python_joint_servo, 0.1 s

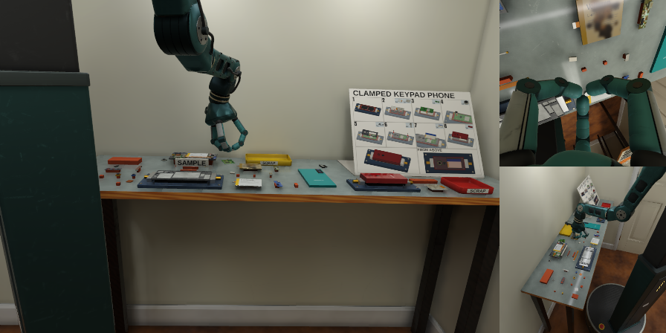R joints -32 11 73 19 -73 108, 396 184 74, 11 -31 -95, 14 -94 32, 9, tips 0 -10 134, 12 7 136, -12 7 136. Torso joints 833. Base. Camera -186 -543 296, 65 71 -28, 75 -67 3
arm.servo_j([-0.562, 0.185, 1.275, 0.333, -1.269, 1.882])
arm.gripper.move(0.009)
arm.move_thumb(0.000, -0.010, 0.134)
arm.move_index(0.012, 0.007, 0.136)
arm.move_middle(-0.012, 0.007, 0.136)
torso.move(0.833)
base.move(0.000, 0.000, 0.000)

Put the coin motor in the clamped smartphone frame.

arm.servo_j([-0.556, 0.230, 1.233, 0.319, -1.358, 1.729])
arm.gripper.move(0.000)
arm.move_index(0.008, 0.004, 0.133)
arm.move_middle(-0.008, 0.005, 0.133)
